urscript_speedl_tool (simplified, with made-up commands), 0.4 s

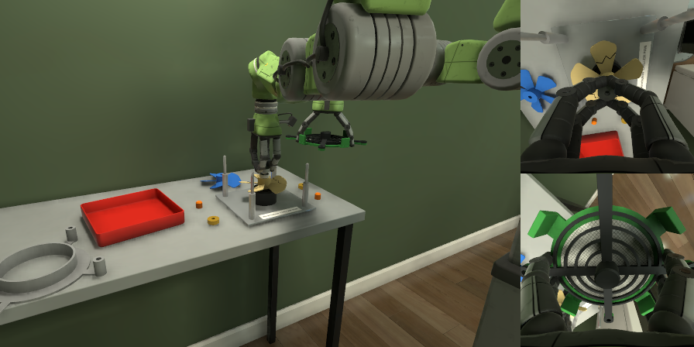R 208 235 1016, 0 100 0, 96 0 -27, 126, tips 18 -81 142, 18 81 142, -18 82 142, -18 -81 141. L 16 275 858, 0 100 0, 38 0 -92, 0, tips 20 5 145, 18 -6 145, -18 -6 146, -18 5 146. Base. Camera 1205, 1 32 95, 100 -2 0

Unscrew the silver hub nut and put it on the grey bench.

right: speedl(in_tool([0.000, 0.000, 0.000, 0.00, 0.00, 0.00]), a=5)
right: rq_move(0)
right: set_thumb([0.000, 0.000, 0.000])
right: set_index([0.000, 0.000, 0.000])
right: set_middle([0.000, 0.000, 0.000])
right: set_ring([0.000, 0.000, 0.000])
left: speedl(in_tool([0.000, 0.001, 0.000, -0.02, -0.01, -1.96]), a=5)
left: rq_move(255)
left: set_thumb([0.000, 0.000, 0.000])
left: set_index([0.000, 0.000, 0.000])
left: set_middle([0.000, 0.000, 0.000])
left: set_ring([0.000, 0.000, 0.000])
set_base([0.000, 0.000, 0.000])
